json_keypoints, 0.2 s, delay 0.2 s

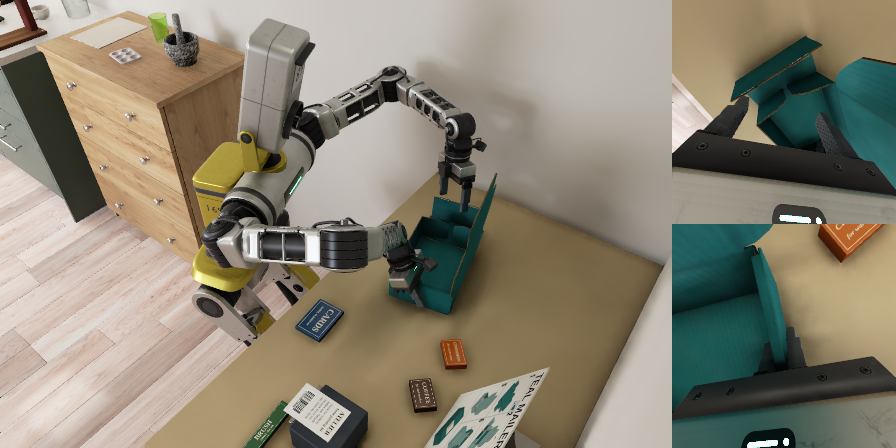R 451 -38 21, 43 -5 -90, -13 -99 0, 9. L 467 237 136, 7 -17 -98, 65 -74 17, 94. Base. Camera 568 -917 1082, -27 69 -68, 94 33 -3
{"right": {"points": [399.5, -32.0, 129.2, 452.7, -23.7, 21.0, 448.9, -52.9, 20.9]}, "left": {"points": [459.0, 257.4, 254.1, 503.7, 194.8, 145.9, 430.3, 279.2, 126.3]}, "base": [0.0, 0.0, 0.000]}

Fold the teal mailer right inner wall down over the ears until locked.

{"right": {"points": [415.2, -66.5, 126.6, 468.7, -53.2, 19.0, 468.1, -81.6, 19.0]}, "left": {"points": [455.3, 280.7, 258.9, 476.4, 176.6, 173.5, 462.8, 295.5, 123.5]}, "base": [-0.1, -0.1, 0.000]}
